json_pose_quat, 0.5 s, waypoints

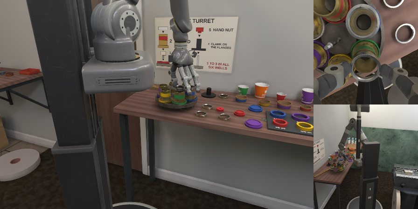R 318 305 138, 1 0 -100, 46 -89 0, 48, tips 0 -37 176, 30 95 176, 0 34 178, -30 106 171. Base. Camera 115 -693 458, 8 92 -39, 100 -9 -1
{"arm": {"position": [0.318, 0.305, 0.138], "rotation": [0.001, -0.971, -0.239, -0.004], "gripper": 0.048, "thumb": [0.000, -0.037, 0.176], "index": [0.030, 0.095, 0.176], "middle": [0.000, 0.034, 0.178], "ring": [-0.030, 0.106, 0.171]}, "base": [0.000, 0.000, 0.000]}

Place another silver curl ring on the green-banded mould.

{"arm": {"position": [0.318, 0.306, 0.132], "rotation": [0.008, -0.971, -0.239, -0.009], "gripper": 0.033, "thumb": [0.000, -0.019, 0.171], "middle": [0.000, 0.007, 0.170], "ring": [-0.030, 0.108, 0.171]}}
